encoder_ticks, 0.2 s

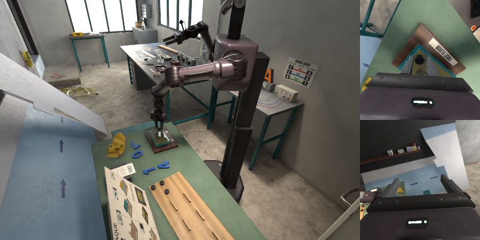R joints -12 59 61 144 -73 -9 -73, 451 -313 588, 93 23 -29, 23 -97 -2, 110. L joints 82 1 -129 67 -51 6 -137, 487 23 72, 0 0 -100, -89 47 0, 33. Torso joints 889. Base. Camera 334 1091 878, 0 -82 -57, -100 -2 2
1914,2714,2742,3692,1217,1945,1221,110,2979,2063,581,2811,1471,2119,491,33,889,0,0,2048

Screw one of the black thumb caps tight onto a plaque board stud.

1914,2715,2741,3692,1217,1944,1221,110,2941,2087,656,2793,1418,2073,718,34,889,0,0,2048
